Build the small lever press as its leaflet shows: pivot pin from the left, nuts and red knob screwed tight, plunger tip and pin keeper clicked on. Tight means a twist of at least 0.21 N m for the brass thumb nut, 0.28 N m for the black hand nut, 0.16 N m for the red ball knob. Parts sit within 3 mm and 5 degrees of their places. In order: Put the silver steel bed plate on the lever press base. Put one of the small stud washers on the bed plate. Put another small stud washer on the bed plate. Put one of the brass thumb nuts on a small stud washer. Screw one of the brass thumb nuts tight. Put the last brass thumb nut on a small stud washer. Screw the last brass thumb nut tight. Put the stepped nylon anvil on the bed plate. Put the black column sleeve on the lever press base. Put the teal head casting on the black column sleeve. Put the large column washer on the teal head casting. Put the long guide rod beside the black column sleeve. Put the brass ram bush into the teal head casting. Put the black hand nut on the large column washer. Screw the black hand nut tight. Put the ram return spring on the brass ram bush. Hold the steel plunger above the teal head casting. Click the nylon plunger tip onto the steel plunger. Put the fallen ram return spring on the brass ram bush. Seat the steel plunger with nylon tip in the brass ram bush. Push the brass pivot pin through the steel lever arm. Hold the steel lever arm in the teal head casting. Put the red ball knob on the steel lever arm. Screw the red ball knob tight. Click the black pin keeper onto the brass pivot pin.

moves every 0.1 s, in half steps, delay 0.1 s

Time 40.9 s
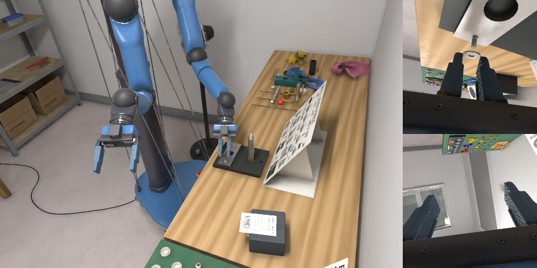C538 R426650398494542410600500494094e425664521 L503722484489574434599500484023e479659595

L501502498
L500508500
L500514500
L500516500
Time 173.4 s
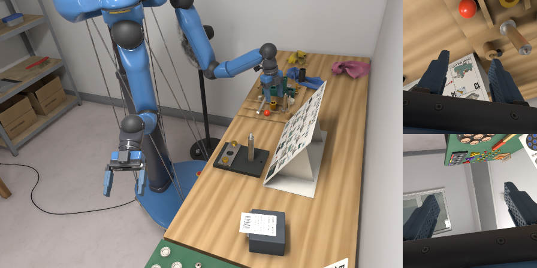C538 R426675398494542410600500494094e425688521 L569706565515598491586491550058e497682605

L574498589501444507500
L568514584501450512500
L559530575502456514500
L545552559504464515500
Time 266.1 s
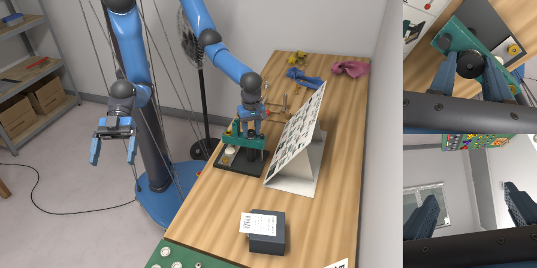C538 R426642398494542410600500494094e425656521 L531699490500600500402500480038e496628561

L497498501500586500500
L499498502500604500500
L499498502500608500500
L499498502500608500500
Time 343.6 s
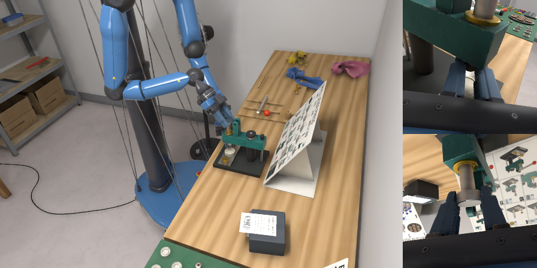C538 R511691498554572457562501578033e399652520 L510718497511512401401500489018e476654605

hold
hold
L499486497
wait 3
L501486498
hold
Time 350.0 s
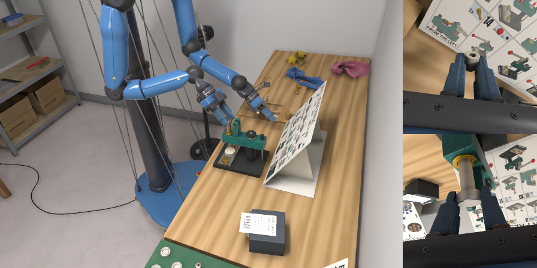C538 R510688498553573457562500578033e400652521 L564720540563566458490454412018e472656616

L522514624504444546500
L512508626502444546500
L502508628501446545500
L494512626497448543500
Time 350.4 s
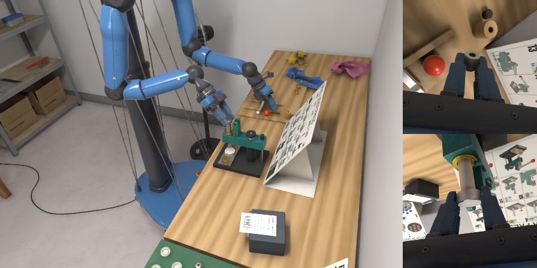C538 R510688498553573457562500578033e400652521 L568722568547586483543460419018e473656617

L484512625497446543500
L474508623495446542500
L466508621494448539500
L459512618492448539500
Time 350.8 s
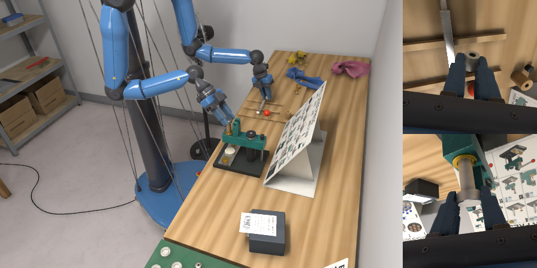C538 R510688498553573457562500578033e400652521 L564724595523597492581477446018e473656619

L457520608492450536500
L458526591491456531500
L468524562494470522500
L480518537497482512500
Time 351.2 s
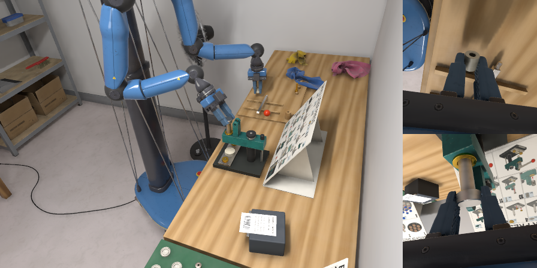C538 R510688498553573457562500578033e400652521 L554729617502599489598496479018e475656620

L490510515499492506500
hold
L500500500
hold
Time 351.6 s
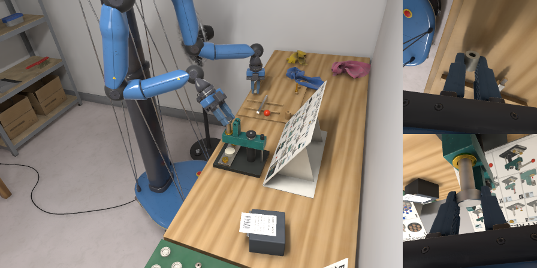C538 R510688498553573457562500578033e400652521 L553730620498599488599500484018e476656621

L502500501
L510504498
L521510494
L523516493
L518518495500498500500
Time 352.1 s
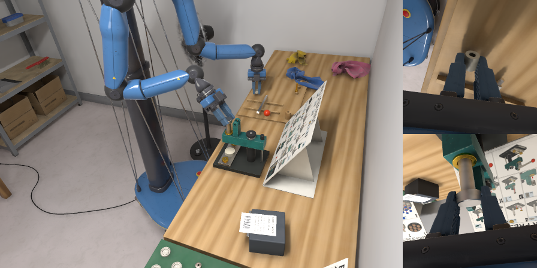C538 R510688498553573457562500578033e400652521 L555732619498599488599500484018e478655621

L510514498
L503510499
L500504500
hold
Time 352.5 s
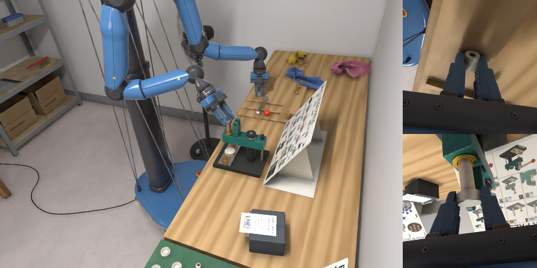C538 R510688498553573457562501578033e400652521 L557735619498599488599500485018e482655621

hold
L500500500500500500516
hold
hold
hold
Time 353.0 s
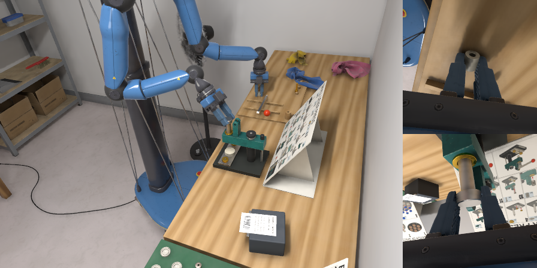C538 R510688498553573457562500578033e400652521 L557735619498599488599500485019e482655621

hold
hold
R500494500 L500496500
R500486500 L499488502
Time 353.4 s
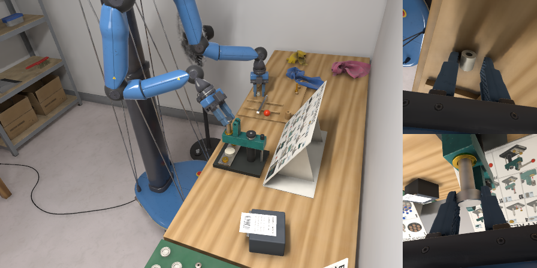C538 R510688498553573457562500578033e400652521 L557735619498599488599500485034e482655621

R500476500 L499476502
R500464500 L500464500
R500456500 L500458500
R500450500 L498456499
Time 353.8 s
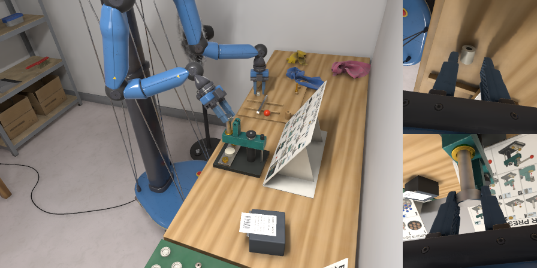C538 R510684498553573457562500578033e400653521 L558730619499599488599500485034e480655621

R500450500 L500462500
R500454500 L501474498
R500462500 L501484498
R500472500
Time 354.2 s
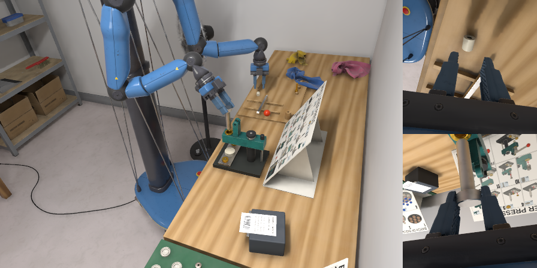C538 R510673498553573457562500578033e402653521 L558722619499599488599500485034e479655621

R499484502 L502498501
R499492502
L500500500
hold
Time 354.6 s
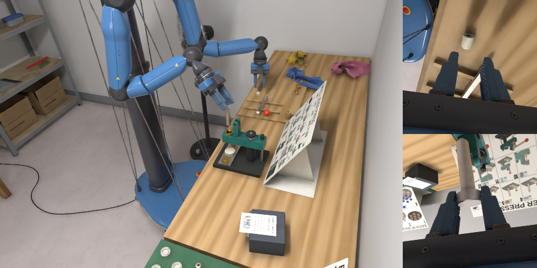C538 R510670499553573457562500578033e404653521 L558721619498599488599500485034e479655621

hold
B499499500
B495496500
R498498499 B489492500
B483488500
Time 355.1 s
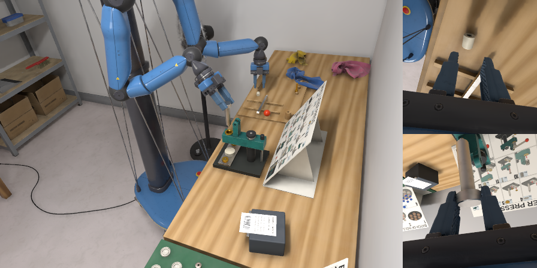C538 R510670498553573457562501578033e403653520 L557722618498599488599500485034e478655621

B477484500
B472480500
B468476501
B465474501
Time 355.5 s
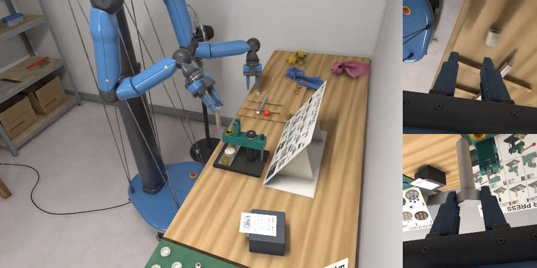C538 R498670496553573457562501578033e391653518 L546721616498599488599500485034e467655618

B462472500
B459470500
B457468500
B456467500
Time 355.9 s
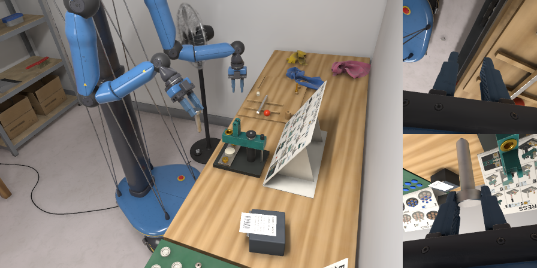C538 R478670491553573457562501578033e371653513 L525721611498599488599500485034e446655614

B455467501
B456468501
B457469500
B459470500
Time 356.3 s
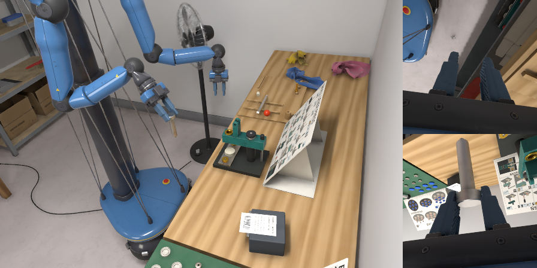C538 R453670486554573457562500578033e347653508 L500721606499599488599500485034e422655608

B462472501
B465474501
B469477500
B473481500
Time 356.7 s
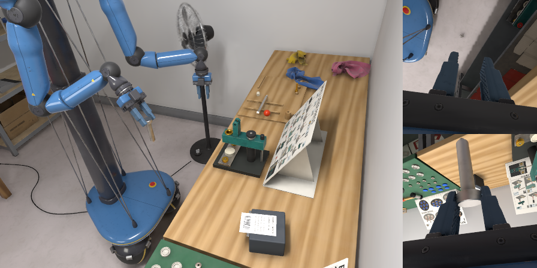C538 R433669481554573457562500579033e326653503 L480721602499599488599500485034e401655604

B479485500
B484488500
B490492500
B495497500
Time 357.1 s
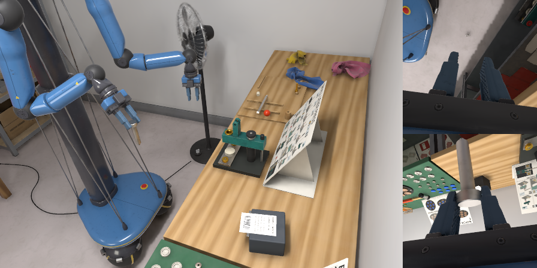C538 R420669478554573457562500579033e314653500 L467721599499599488599499485034e389655601

hold
hold
hold
hold
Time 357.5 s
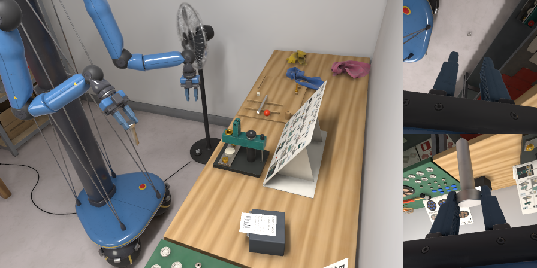C538 R420670478554573457562500579033e313653500 L467721599498599488599500485034e388655601

hold
R496496485 L495500482497490496516
R496492467 L494502462494476495500
R493488441 L491504436491458491500
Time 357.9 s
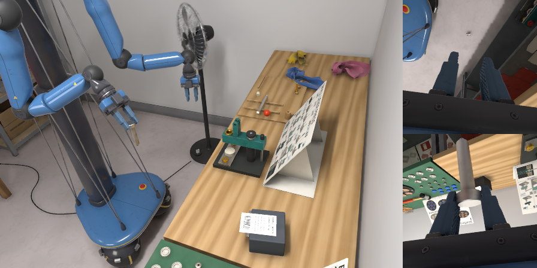C538 R419669477554573457562500579033e313653501 L466721597500599487599499488034e387655600

R493486419 L488506414486442487500
R490484406 L486506400485432484500
R489482404 L484506395484428483500
R489484408 L484506399484430483500
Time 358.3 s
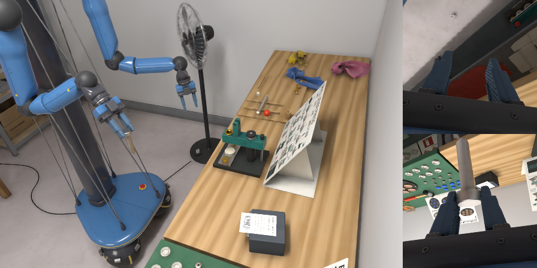C538 R418667461554573458562500579033e316654506 L464723580515597482595491529050e377656600

R492484412 L486506404483434485500
R493484419 L487506412483440485500
R493486428 L488506419485442486500
R493488437 L490504420486444487500
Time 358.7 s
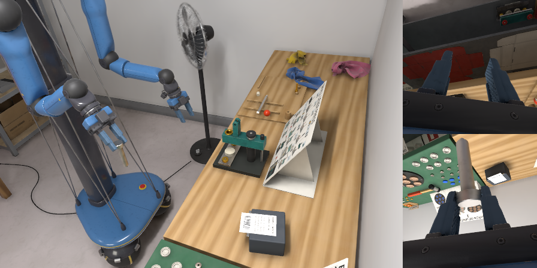C538 R417664441554573458562500579033e326655506 L461724558535592484567487573050e370656603

R494490453 L488502419486444487500
R496494467 L487502421485444486500
R497494479 L485504421485444486500
L484504419484440488500
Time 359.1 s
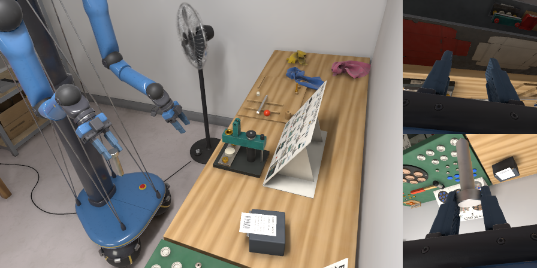C538 R416662429554573458562500579033e332656503 L459725541549587494529490595050e376656600

L487504427486446489500
L489502446489460490500
L492500467493474497500
hold
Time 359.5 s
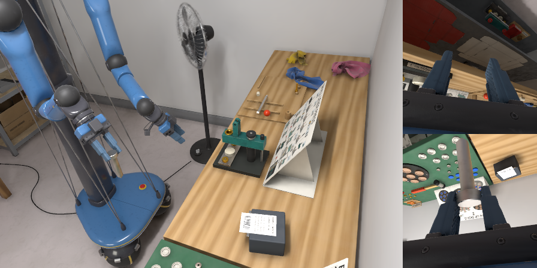C538 R416662428553573457562500578033e332656502 L456726525557582507490498600050e384655587

hold
hold
hold
hold
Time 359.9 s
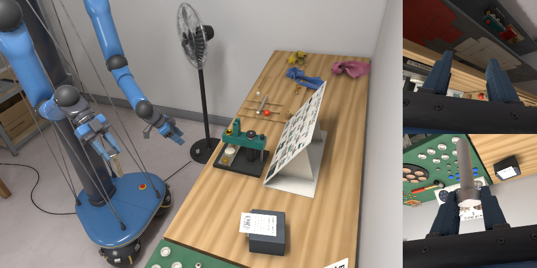C538 R416662428554573457562500579033e332656502 L456726524557582509485500599050e385654585

hold
R500502500 L500502500
R499506502e500508500 L500508500e500508500
R499512502e501518498 L500514500e500518500
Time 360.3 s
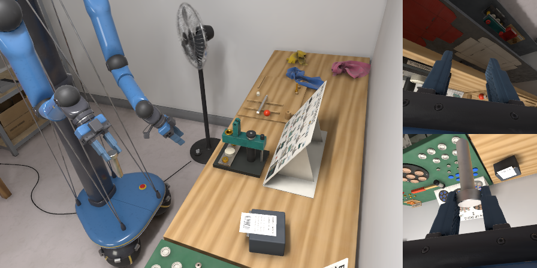C538 R416662428554573457562500578033e332656502 L456727523556582508485500599050e385654585

R499520502e501524498 L499522502e499526502
R500526500e500530500 L499528502e499530502
R500532500e500536500 L500534500e500536500
R497538501e500540500 L500540500e500540500
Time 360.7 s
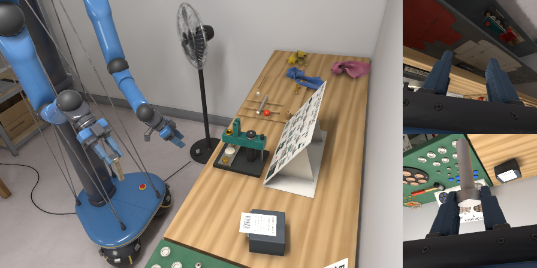C538 R416667428554573457562500578033e332661502 L456732524556582508485500599050e385659585

R497544501e499542502 L500544500e501542498
R499548502e496542503 L500550500e502542496
R499548502e496542503 L500550500e502540496
R500540500e500540500 L499542502e500540500
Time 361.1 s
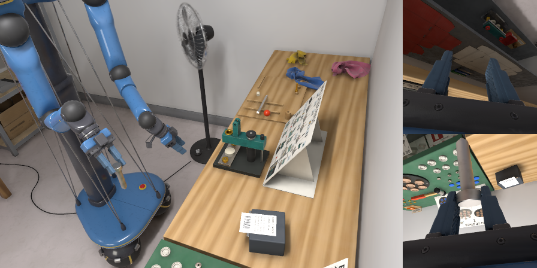C538 R416678428553573457562500578033e332670503 L456742523556582508485500599050e385668584

R500536500e501540498 L500538500e499540502
R499536502e501540498 L498538499e499540502
R499538502e500540500 L500538500e500540500
R499538502e500540500 L499540502e500540500
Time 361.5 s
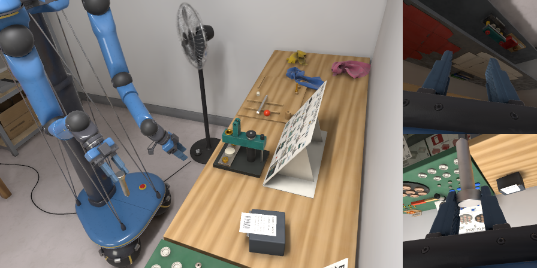C538 R416687428553573457562500578033e332679503 L456751523556582508485500599050e385677584

R499540502e500540500 L499542502e500540500
R500536500e500540500 L500540500e500540500
R500534500e501540498 L500536500e500540500
R499538502e500540500 L500540500e500540500
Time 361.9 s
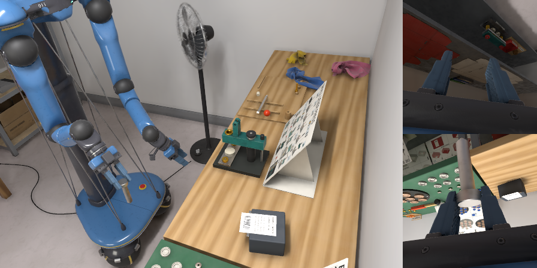C538 R416696428553573457562500579033e332688503 L456761524556582508485500599050e385686584

R497538501e500540500 L499540502e500540500
R497536501e500540500 L500538500e499540502
R500534500e501540498 L500538500e499540502
R500540500e500540500 L500540500e500540500
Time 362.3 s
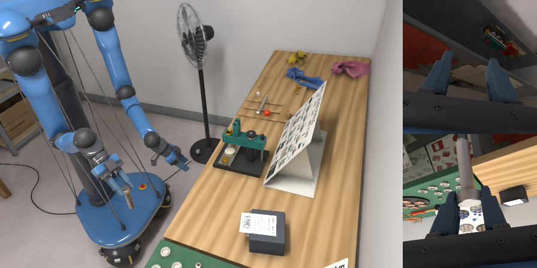C538 R415705428553573457562500578033e332697503 L456769524556582508485500599050e385695584

R500540500e500540500 L499540502e500540500
R499538502e500540500 L499538502e499540502
R499534502e501540498 L498538499e499540502
R499538502e500540500 L498540499e500540500
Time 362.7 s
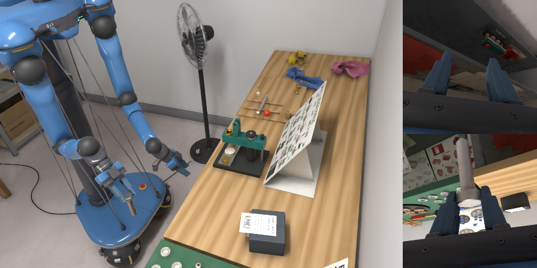C538 R416714428553573457562500578033e332706503 L456778524556582508485500599050e385704585

R500538500e500540500 L500540500e500540500
R499536502e500540500 L500538500e500540500
R499536502e500540500 L500538500e500540500
R500536500e500540500 L500538500e499540502
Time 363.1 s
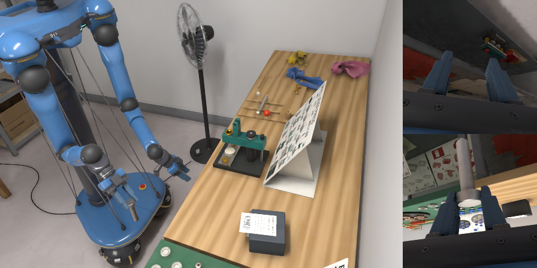C538 R416723428554573457562500578033e332715503 L456787523556582508485500599050e385713584

R500538500e500540500 L500540500e500540500
R499538502e500540500 L499540502e500540500
R497538501e500540500 L500540500e500540500
R498536499e500540500 L500538500e499540502
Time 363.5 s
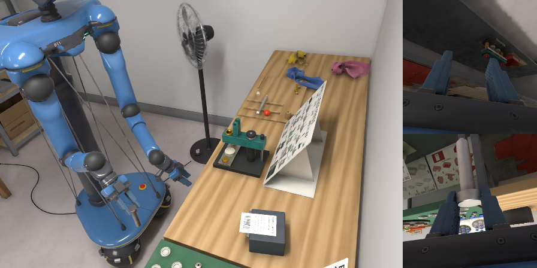C538 R416732428553573457562500578033e332724503 L456796523556582508485500599050e385722584

R500538500e500540500 L500538500e500540500
R499536502e500540500 L499538502e499540502
R499538502e500540500 L500540500e500540500
R499538502e500540500 L500540500e500540500
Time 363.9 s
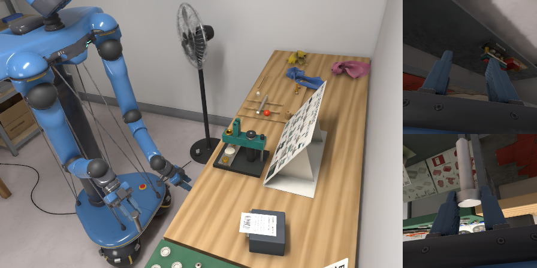C538 R416741428554573457562500578033e332733503 L456805523556582508485500599050e385731584

R500538500e500540500 L500540500e500540500
R500536500e500540500 L499538502e499540502
R500536500e501540498 L500536500e499540502
R499532502e503540499 L500532500e499540502
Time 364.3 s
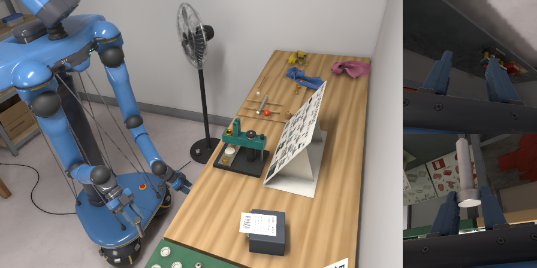C538 R416750428554573457562500578033e332742503 L456814524556582508485500599050e385740584

R499526502e504540495 L500528500e498540504
R500518500e504530497 L499522502e498530504
R500512500e501516498 L500514500e499516502
Re500506500 L500506500e501506498
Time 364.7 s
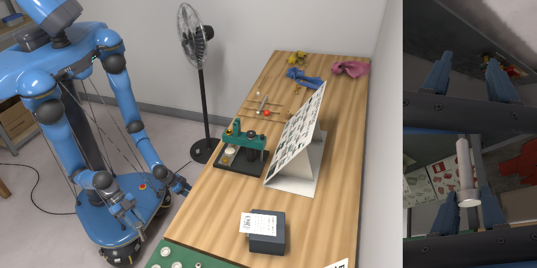C538 R416756428553573457562500579033e333750502 L456820524556582508486500599050e385749585

R499502502
hold
hold
hold
R498500499 L500502500
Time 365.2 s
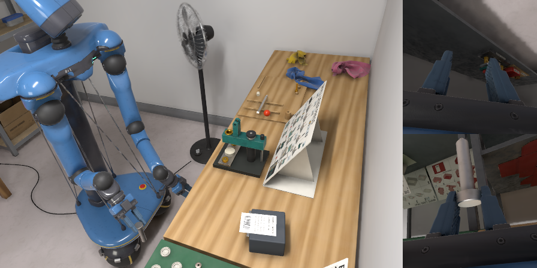C538 R416757428554573457562500579033e332751502 L456821524556582508486500599050e385749585

R498506499e500508500 L500508500e500508500
R499514502e500516500 L500516500e500516500
R499522502e500524500 L500522500e500524500
R500528500e501532498 L500530500e500532500
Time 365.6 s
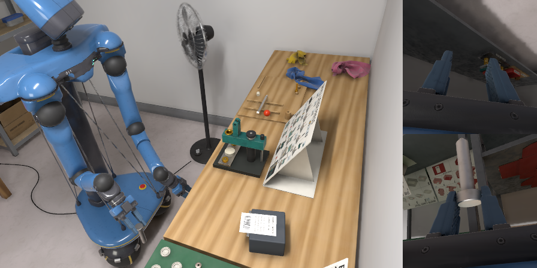C538 R416760428553573457562500578033e332753502 L456824524556582508486500599050e385751585

R500536500e501538498 L500538500e500538500
R499542502e499540502 L500544500e500540500
R499548502e496540503 L500548500e501540498
R500548500e496540503 L500550500e501540498
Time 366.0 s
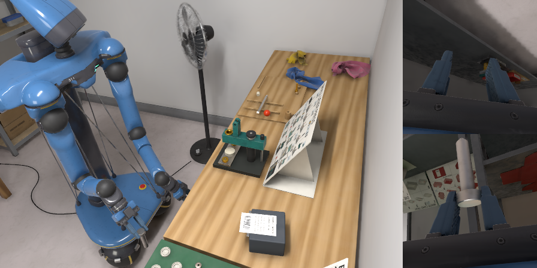C538 R416769428553573457562500578033e332761502 L456833523556582508485500599050e385759585

R500540500e499540502 L500544500e500540500
R499536502e500540500 L500538500e499540502
R499536502e500540500 L499538502e499540502
R500538500e500540500 L499540502e500540500
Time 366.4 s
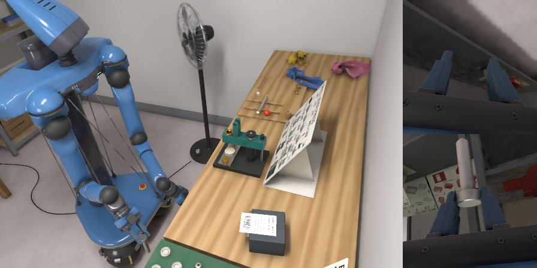C538 R416779428553573457562500579033e332770503 L456843523556582508485500599050e385768584

R500536500e500540500 L500538500e500540500
R500538500e500540500 L500540500e500540500
R499536502e500540500 L500538500e500540500
R497536501e500540500 L500536500e500540500
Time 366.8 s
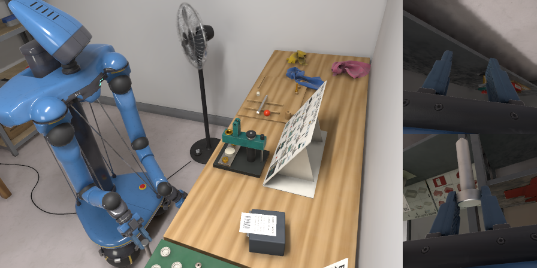C538 R416788428554573457562500578033e332778503 L456852524556582508485500599050e385777584

R498538499e500540500 L500540500e500540500
R500538500e500540500 L500542500e500540500
R499536502e501540498 L500538500e500540500
R499538502e500540500 L500540500e500540500
